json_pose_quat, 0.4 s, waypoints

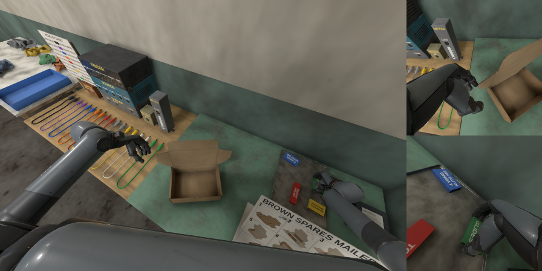R 465 -567 799, 0 -1 -100, 92 -38 0, 71, tips 17 3 124, 28 90 125, 6 91 124, -16 90 121. L 400 298 1039, -29 -44 -85, -94 -4 34, 38, tips 17 -20 123, 26 -74 125, 6 -74 124, -15 -74 121. Base. Camera 122 11 1589, 60 7 -80, 12 -99 0
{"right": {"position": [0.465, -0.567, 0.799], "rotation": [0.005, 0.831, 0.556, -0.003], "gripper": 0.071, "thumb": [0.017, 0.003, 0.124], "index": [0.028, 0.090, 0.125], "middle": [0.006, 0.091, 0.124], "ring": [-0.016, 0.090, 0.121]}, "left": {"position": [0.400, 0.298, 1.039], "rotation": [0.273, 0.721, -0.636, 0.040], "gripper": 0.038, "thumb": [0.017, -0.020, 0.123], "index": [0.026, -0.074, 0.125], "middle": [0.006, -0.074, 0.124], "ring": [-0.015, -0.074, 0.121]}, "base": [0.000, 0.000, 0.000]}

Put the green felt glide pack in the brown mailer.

{"right": {"position": [0.464, -0.567, 0.811], "rotation": [-0.001, 0.832, 0.555, -0.007], "gripper": 0.054, "thumb": [0.018, 0.023, 0.123], "index": [0.027, 0.080, 0.125], "middle": [0.006, 0.083, 0.124], "ring": [-0.016, 0.086, 0.121]}, "left": {"position": [0.401, 0.296, 1.039], "rotation": [0.273, 0.721, -0.635, 0.039], "thumb": [0.017, -0.019, 0.124], "index": [0.026, -0.073, 0.125]}}
